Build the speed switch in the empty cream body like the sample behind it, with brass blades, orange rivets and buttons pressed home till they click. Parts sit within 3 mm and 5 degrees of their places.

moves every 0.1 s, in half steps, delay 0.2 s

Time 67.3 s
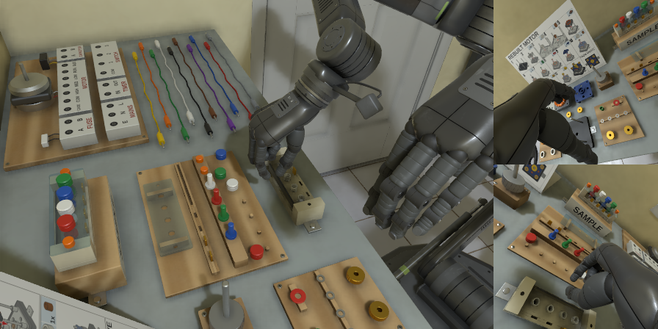C543 R509612367498600499405498470001t515535624i516558625m506543574r490540566l479539559e539551453 L541570318500600500587500550096t515512623i521394624m504394625r487393622l472396602e613551276

R426504425499508506500
R428516429499506506500
R442530442499504506500
R457542458499504506500
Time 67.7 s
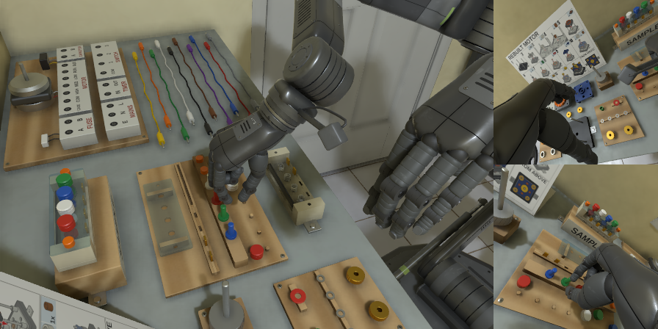C543 R493612352494600499403494475001t515535624i516558625m506543574r490540566l479539559e536550436 L542569318500600500587500550096t515512623i521394624m504394625r487393622l472396602e613550276

R479542481
R494536494
R502520501
hold
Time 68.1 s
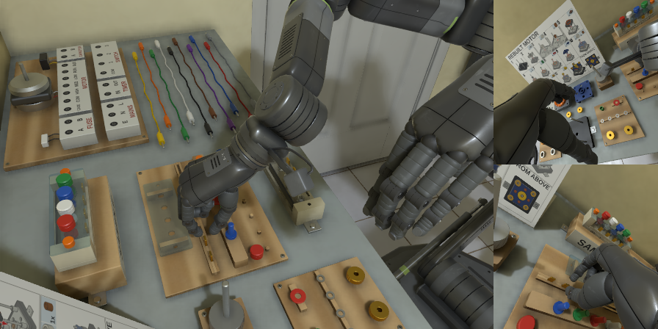C543 R484619342491600498403491478001t515535624i516558625m506543574r490540566l479539559e534556424 L541570318500600500587500550096t515512623i521394624m504394625r487393622l472396602e613550276

hold
hold
Rt500505500i500496500
hold
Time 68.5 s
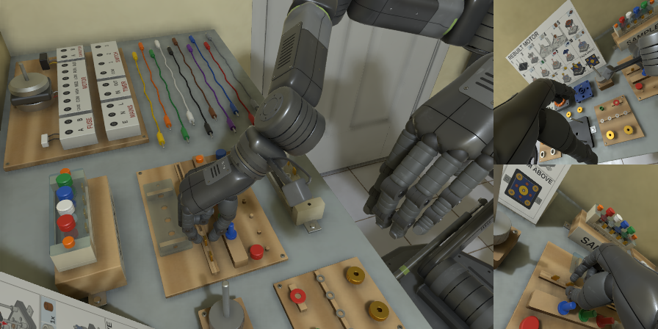C543 R484622343491600498403491478001t515535624i516558625m506543574r490540566l479539559e534557424 L542569318500600500587500550096t515512623i521394624m504394625r487393622l472396602e613550276

Rt500505500i500496500
Rt500505500i501496500
Rt500502500i500497500
Rt501505498i501495498m500500499r500500499
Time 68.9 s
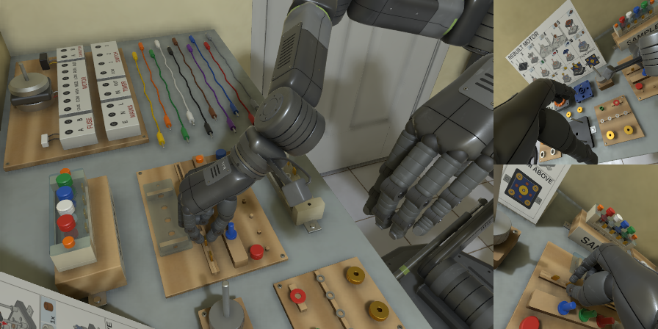C543 R484622343491600498403491478000t515539625i516555625m506543574r490540566l479539559e534557424 L542569318500600500587500550096t515512623i521394624m504394625r487393622l472396602e613550276

R503490499t501507497i501493497m500500497r500500497l501501498
R503476499
R514458508t500509498i501492498m500500497r500500497l501501497
R532446524m500500497r500500497
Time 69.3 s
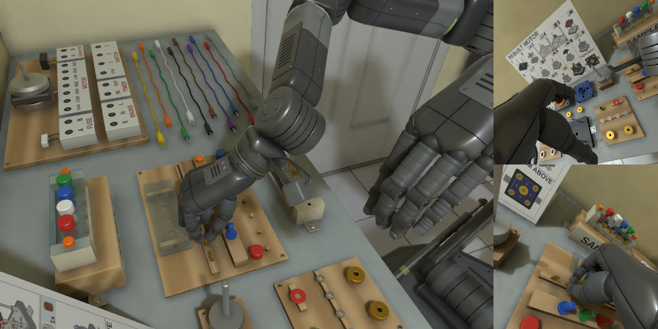C543 R484622343491600498403491478000t515540624i516554625m506544573r490540565l479539559e534557424 L542570318500600500587500550096t515512623i521394624m504394625r487393622l472396602e613550276

R556448543m500500497r500500497l500500498
R575460558t501508497m500500497r500500497l500500498
R587476568
R594490572m500500497r500501498l500501498e517486577
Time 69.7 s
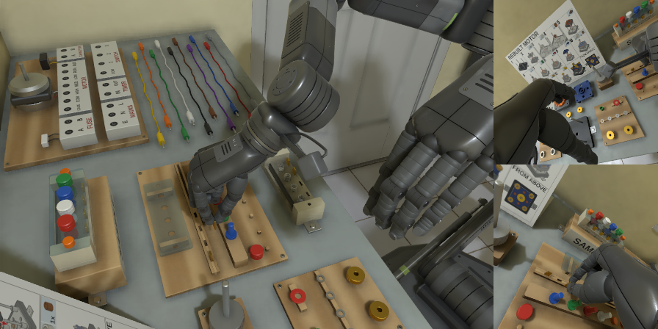C543 R489613347491600498403490478000t515541625i516554626m506544569r490540561l479540556e535552430 L542569318500600500587500550096t515512623i521394624m504394625r487393622l472396602e613550276

R597500572e518490576
R597508572e518496567
R590514568m500501499r499501498l500501499
R583522561
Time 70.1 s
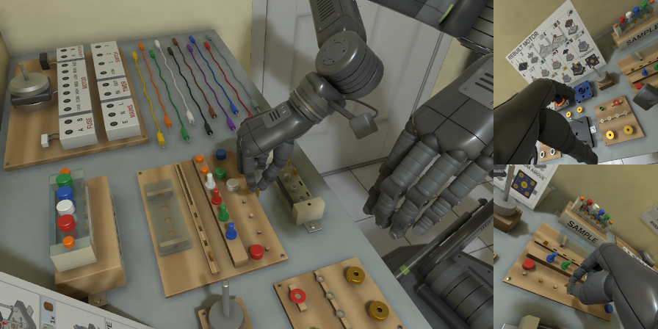C543 R506610361490599497403490478000t515540625i516554626m506544566r490541559l479541553e538549446 L542569318500600500587500550096t515512623i521394624m504394625r487393622l472396602e613551276

R563526547
R543528530
R525522517
hold
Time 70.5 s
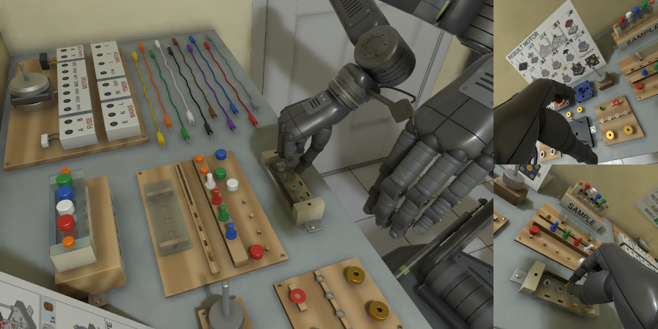C543 R522614373490599497403490478000t515540625i516554626m506545565r490542557l478542552e540551456 L542569318500600500587500550096t515512623i521394624m504394625r487393622l472396602e613550276

hold
R503498499
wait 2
R503502499
R503506499500502500500
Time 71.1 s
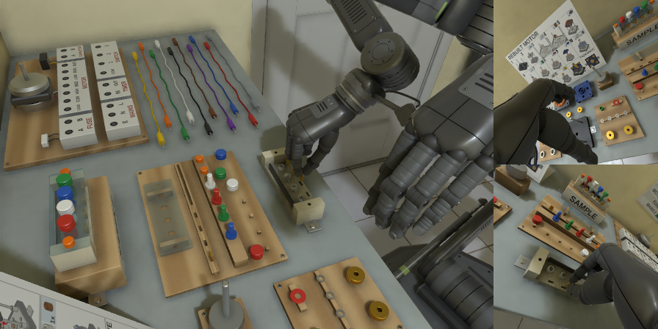C543 R524617375491600498403491478000t515540625i516554626m506545565r490542557l478542552e540552458 L542570318500600500587500550096t515512623i521394624m504394625r487393622l472396602e613550276

R503508499
R501506498
R501504498
R503504499
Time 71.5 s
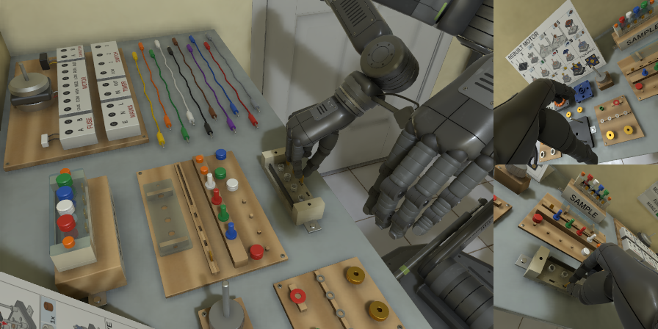C543 R524619375491600498403491478000t515540625i516554626m506545565r490542557l478542552e540553457 L542570318500600500587500550096t515512623i521394624m504394625r487393622l472396602e613550276

R503506499
R503506499
hold
hold
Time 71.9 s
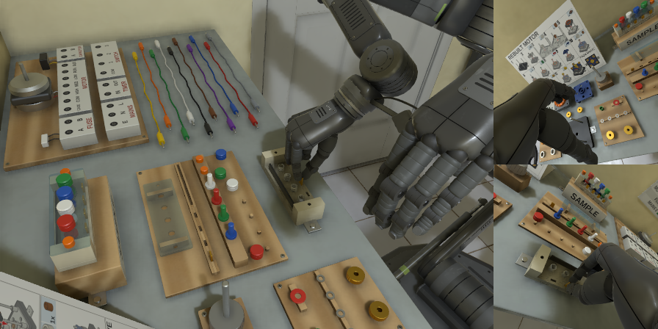C543 R524620375491600498403491479000t515540625i516554626m506545565r490542557l478542552e540554457 L542569318500600500587500550096t515512623i521394624m504394625r487393622l472396602e613550276

hold
Rt501504499i501496499
Rt501500500i500499500
Rt500499500i500501500
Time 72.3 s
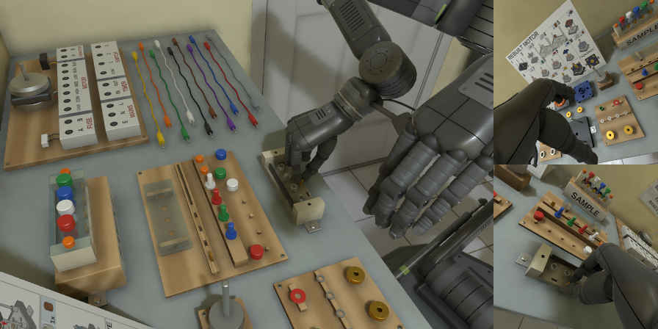C543 R524621375491600498403491479000t515540625i516554626m506545565r490542557l478542552e540554457 L542569318500600500587500550096t515512623i521394624m504394625r487393622l472396602e613550276

Rt500498500i500502500
Rt500498500
Rt500497500i500503500
Rt500497500i499504500m500499503r500500502l500499502
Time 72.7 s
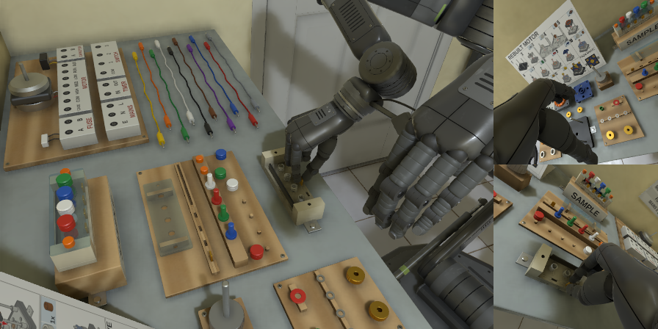C543 R524621375491600498403491479000t515538625i516555626m506545565r490542557l478542552e540554457 L542570318500600500587500550096t515512623i521394624m504394625r487393622l472396602e613550276

Rm500499505r500500504l500500503
Ri499502500m500501504r500499503l500498505
Rm500501504r501497504l500499503
Rm500500502r500498504
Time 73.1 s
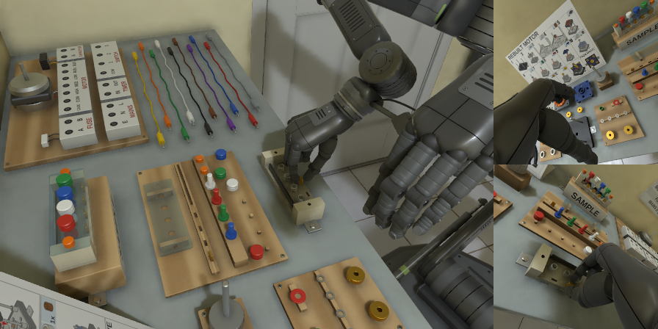C543 R524621375491600498403491479001t515535625i516559626m506544568r490542559l478541554e540554457 L542570318500600500587500550096t515512623i521394624m504394625r487393622l472396602e613550276

Rm500500502r500499503l501500502
R503492499m500500502
R503482499r500501501
R504478500501498498500r500501501l500500501
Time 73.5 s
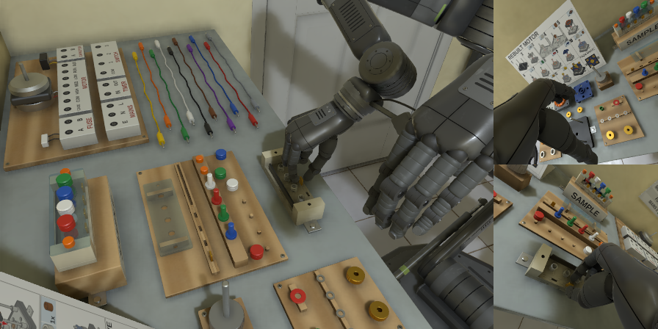C543 R524621375491600498403491479002t515535625i516559626m506544571r490539564l478540557e540554457 L542570318500600500587500550096t515512623i521394624m504394625r487393622l472396602e613550276

R508482502500494496500m500499501r500501501l500499501
R510490503502490492500
R511494504502486489500m500499501r500500501
R511498504503484490500
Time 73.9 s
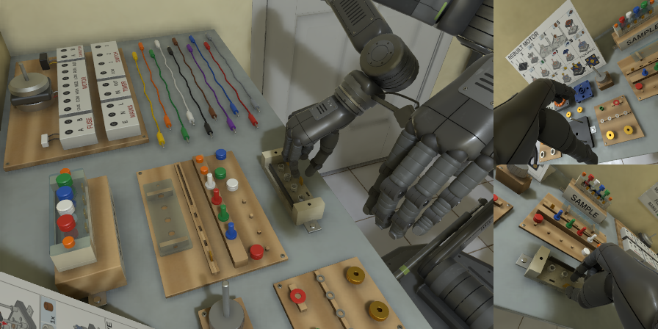C543 R525618375492600498403492477002t515535625i516559626m506544573r490540565l478540559e540553458 L542569318500600500587500550096t515512623i521394624m504394625r487393622l472396602e613550276

R510500503502486492500
R508506502501490494500
R504512500
R503518502e499502497
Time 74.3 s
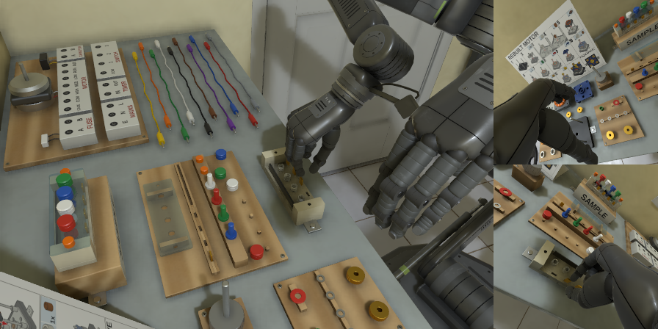C543 R527618376499600500405499468001t515535625i516559626m507543574r490540566l478539559e542553462 L542569318500600500587500550096t515512623i521394624m504394625r487393622l472396602e613550276

R503518502
R505520503
Ri500501500
hold
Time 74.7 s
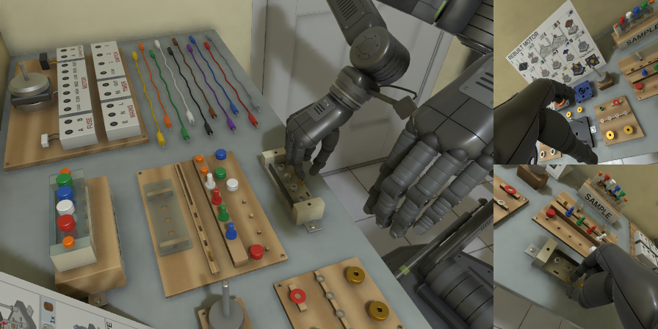C543 R527619376499600499406499466001t515535625i516558626m507543574r490540566l478539559e542553462 L542569318500600500587500550096t515512623i521394624m504394625r487393622l472396602e613550276

Ri500501500
hold
R507514504
R508500502i500502501
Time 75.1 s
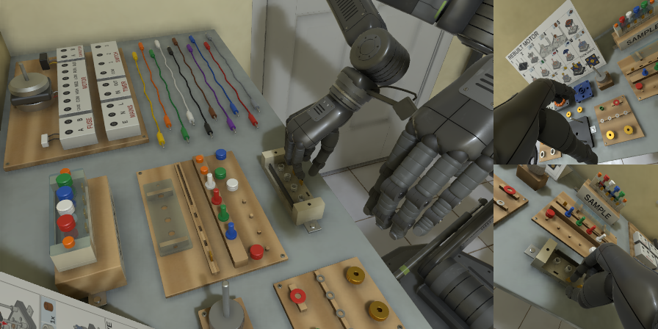C543 R526619376499600499406498466000t515535625i516558625m507543574r490540566l478539559e542554462 L542570318500600500587500550096t515512623i521394624m504394625r487393622l472396602e613551276

R505486499
R492474486501502498500
R475464471
R456464453501504503500i500499500
R438468435500506504500
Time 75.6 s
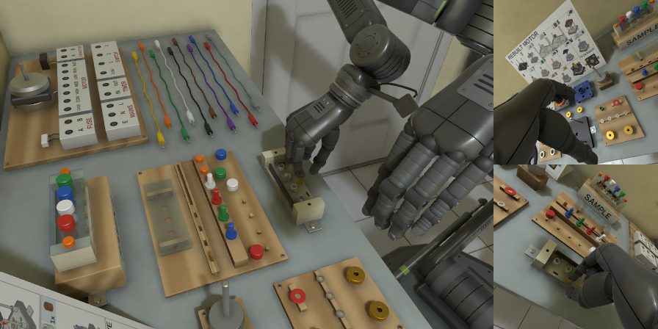C543 R527618376500600499406500466002t515535625i516560626m507543574r490540566l478539559e542553462 L541570318500600500587500550096t515512623i521394624m504394625r487393622l472396602e613551276

R425476423499506506500e478482419
R417482416499508506500e478486415
R416486415499508506500e480496409
R416492415498508508500e483500404
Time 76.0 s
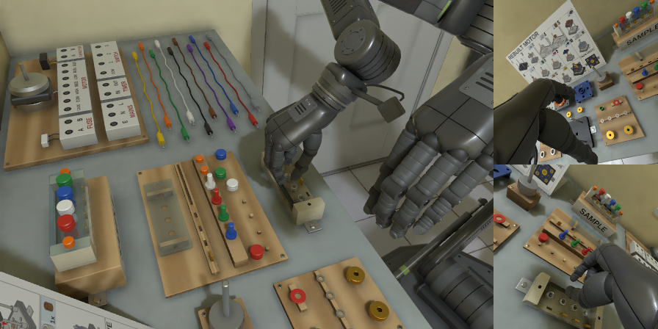C543 R515612364498600499405498469001t515535625i516559626m507543574r490540566l478539559e539549450 L542569318500600500587500550096t515512623i521394624m504394625r487393622l472396602e613551276

R417504416498508508500
R417514416498508508500
R431532429499506506500
R447546448497504505500
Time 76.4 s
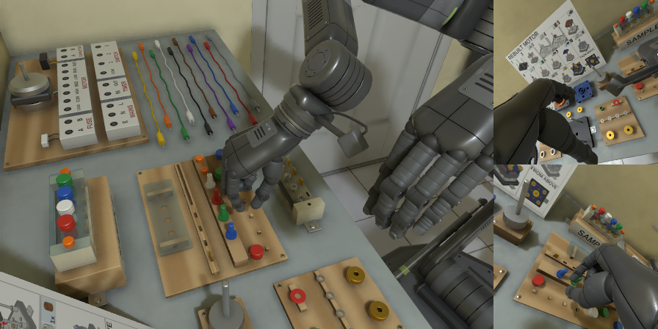C543 R498611347495600499404494474001t515535625i516559626m507543574r490540566l478539559e536549432 L542569318500600500587500550096t515512623i521394624m504394625r487393622l472396602e613550276

R471548471
R490542489498502503500
R500524500
hold
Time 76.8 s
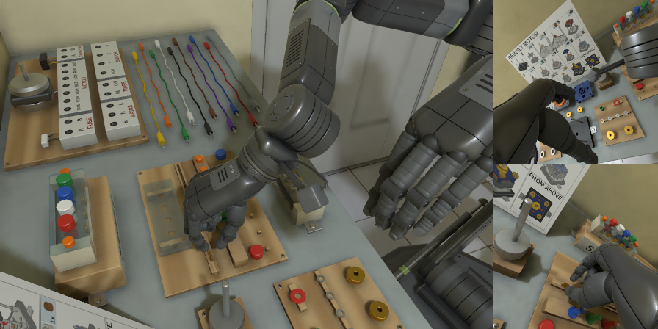C543 R487618335492600498403492477001t515535625i516559626m507543574r490540566l478539559e535555418 L541570318500600500587500550096t515512623i521394624m504394625r487393622l472396602e613550276

R502500501
hold
hold
hold
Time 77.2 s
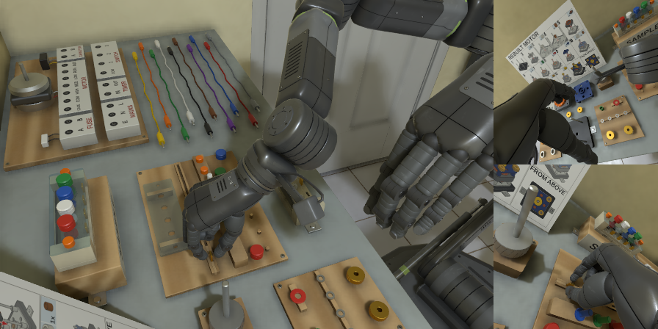C543 R486622335491600498403491478001t515535625i516559626m507543574r490540566l478539559e534557417 L542569318500600500587500550096t515512623i521394624m504394625r487393622l472396602e613550276

Rt500504500i500496500
Rt500506500i500494500
Rt500506500i501493500
Rt500503499
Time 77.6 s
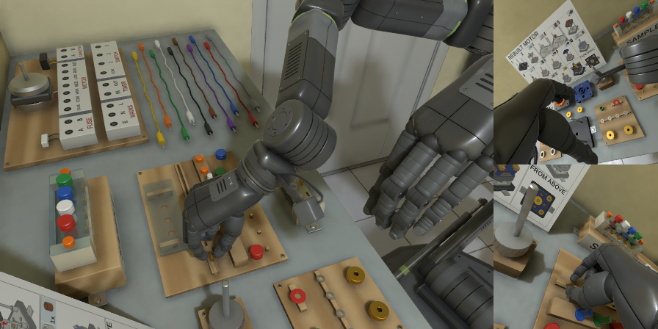C543 R486622335491600498403491478000t515537625i516557626m507543574r490540566l478539559e534557417 L542569318500600500587500550096t515512623i521394624m504394625r487393622l472396602e613550276

Rt500507497i501492497m500500499r500500499l501500499
Rt501509497i501492497m500500497r500500497l501500497
Rt501510497
Rt501509497i501496498m500500497r500500497
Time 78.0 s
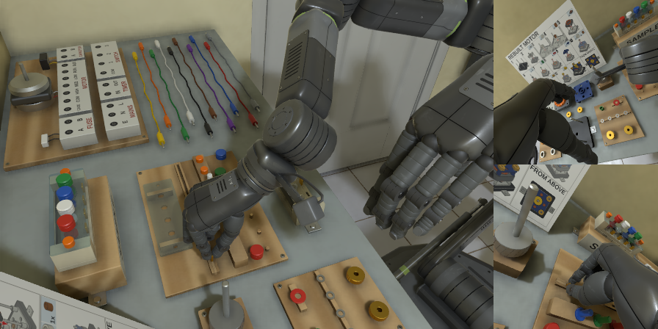C543 R486622335491600498403491478000t515538625i517552626m507543573r490540566l479539559e534557417 L542570318500600500587500550096t515512623i521394624m504394625r487393622l472396602e613550276

R504494500t501510497m500500497r500500497l501500497
R504480500m500500497
R505462503m500500497r500500497
R520444514m500500497r500501497l500501498
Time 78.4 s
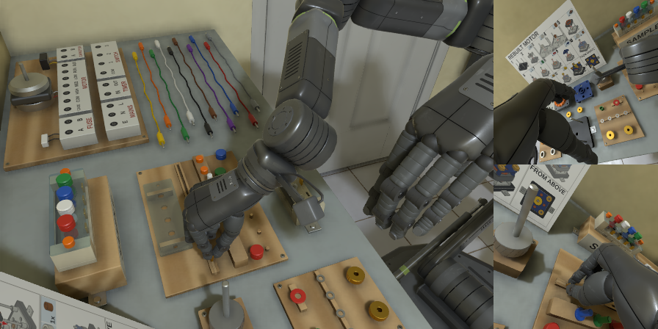C543 R486622335491600498403491478000t515538625i517551625m507544569r490540562l479539555e534557417 L542570318500600500587500550096t515512623i521394624m504394625r487393622l472396602e613550276

R537434527
R562442549
R581458563t502510497m500501498r499501499l500501499
R593482574e512474574
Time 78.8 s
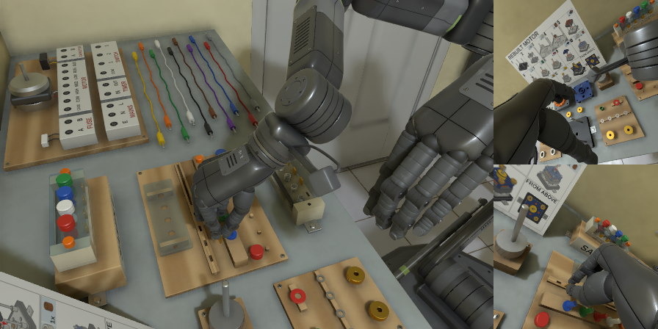C543 R491611339491600497403491478000t515538625i517551625m507544566r490540559l479540553e535552421 L542569318500600500587500550096t515512623i521394624m504394625r487393622l472396602e613550276

R597496576
R598512577r500501499
R596520573
R588528567
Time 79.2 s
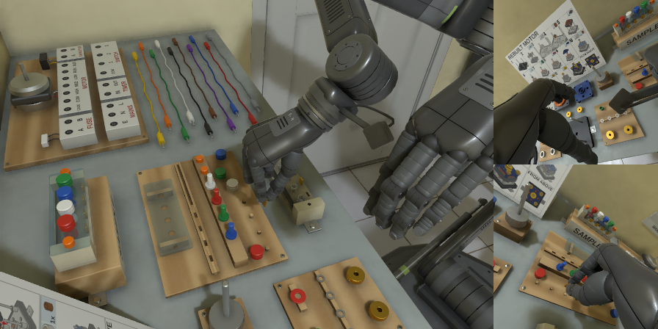C543 R508608353491600497403490478000t515538625i517551625m507545564r490541558l478541552e537546436 L542570318500600500587500550096t515512623i521394624m504394625r487393622l472396602e613551276

R576532557
R555534540
R532532524e500508507
R514520511
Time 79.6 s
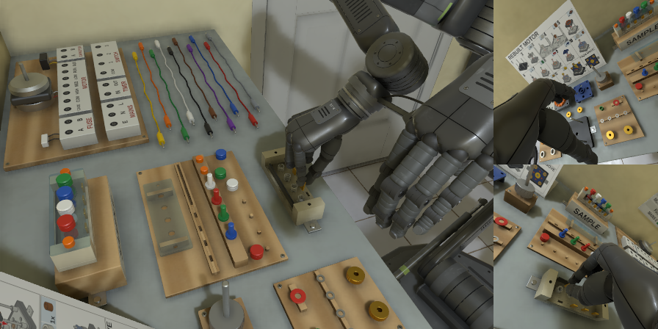C543 R524614366491600497403490478000t515538625i517551625m507545564r490542557l479541552e539548448 L542569318500600500587500550096t515512623i521394624m504394625r487393622l472396602e613551276

R508506502
hold
R503498499
hold
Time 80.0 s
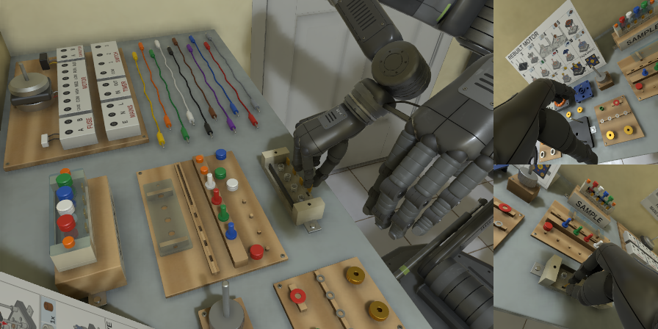C543 R527617368491600497403491478000t515538625i517551625m507545564r490542557l479541552e539549449 L541570318500600500587500550096t515512623i521394624m504394625r487393622l472396602e613551276

R500500500502500497500
R498502499504498493500
R499504497502498492500
R499506497
R501506498501500498500
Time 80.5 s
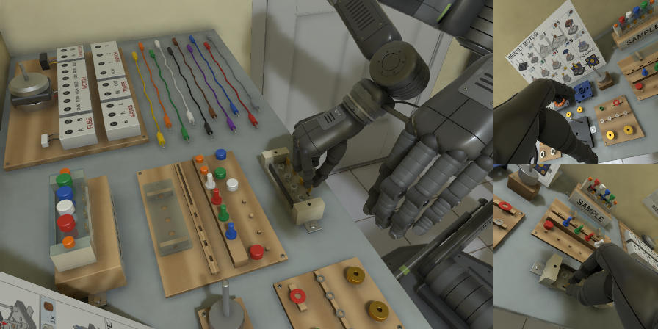C543 R527618368493600499403493477000t515538625i517551625m507545564r490542557l479541552e538549449 L542570318500600500587500550096t515512623i521394624m504394625r487393622l472396602e613551276

R503506499
R503504499
R502506501t502511497i500497499r500501500
hold
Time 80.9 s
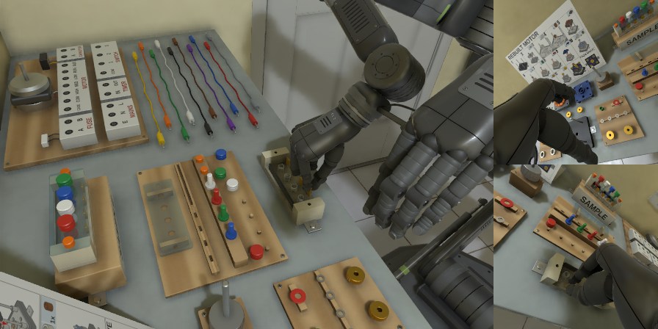C543 R526619368496600500403496477000t515538625i517551625m507545564r490542557l479541552e538550449 L542570318500600500587500550096t515512623i521394624m504394625r487393622l472396602e613551276

hold
R503498499
hold
hold
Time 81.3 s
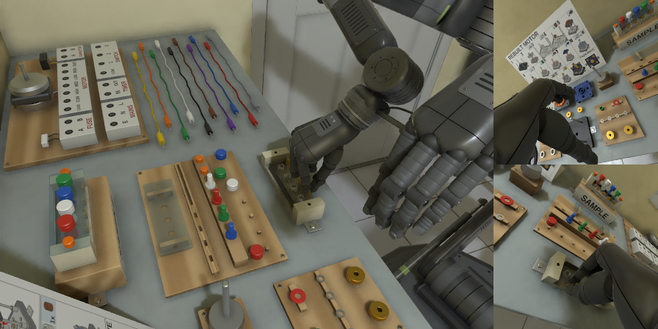C543 R526621368496600500403496477000t515539625i517552626m507545564r490542558l479541552e538550449 L542569318500600500587500550096t515512623i521394624m504394625r487393622l472396602e613551276

Rt501505498i500498499
Rt500499500i500501500
hold
Rt500499500i499503501
Rt500499500i499504501
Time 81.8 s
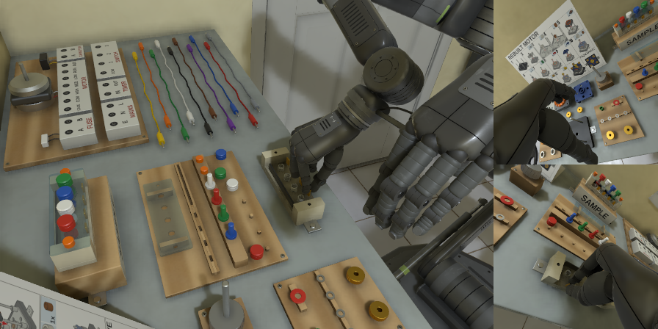C543 R526621368496600500403496477000t515537625i517551625m507545564r490543558l479541552e538550449 L542570318500600500587500550096t515512623i521394624m504394625r487393622l472396602e613551276

Rt500498500i499505501
Rt500496499i499508500m500499504r500498502l500499502
Rt500498499i499507500m500500506r500498504l500499504
Rt500500499i499504499m500499507r500499503l500499503
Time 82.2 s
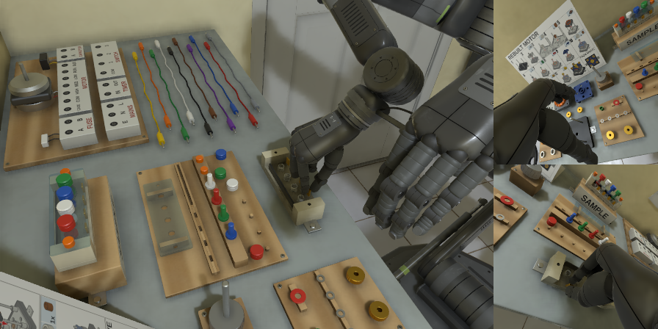C543 R526621368496600500403496477000t515535625i516553626m507545564r490542558l479541552e538550449 L542569318500600500587500550096t515512623i521394624m504394625r487393622l472396602e613551276

Ri500501499m500500502r500500502
R503492499m500500502r500500502l500500502
R503480499m500500502
R506476501501496498500m500500503r500500502
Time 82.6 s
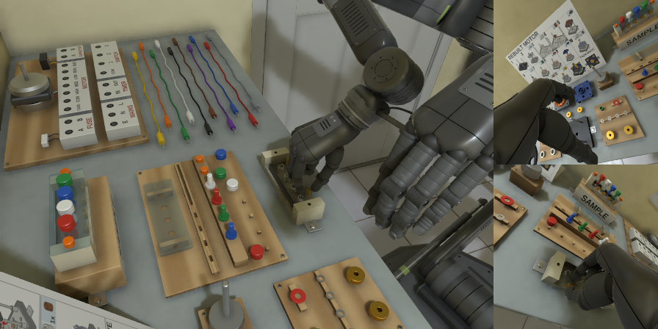C543 R526621368496600500403496477002t515534624i516558625m507544571r490541561l478540556e538550449 L542570318500600500587500550096t515512623i521394624m504394625r487393622l472396602e613551276

R511482504500490496500r500500502l501500502
R516492507500484496500r500500502
R516500507500484496500r500500502
R513506505500488496500l500500501
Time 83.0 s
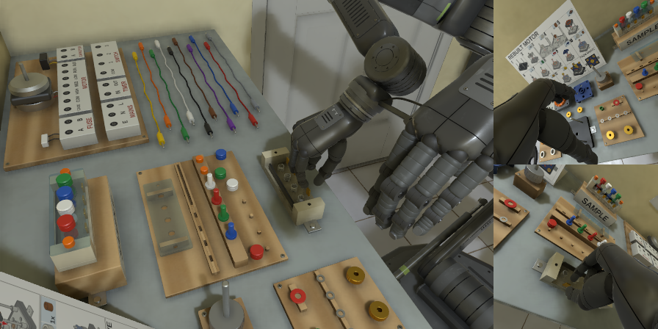C543 R528617369498600500404498473002t515534624i516559625m507544573r490541564l478540558e539549451 L542569318500600500587500550096t515512623i521394624m504394625r487393622l472396602e613551276

R509512505r500500501
R505516503
R503518502
R505520503501498498500
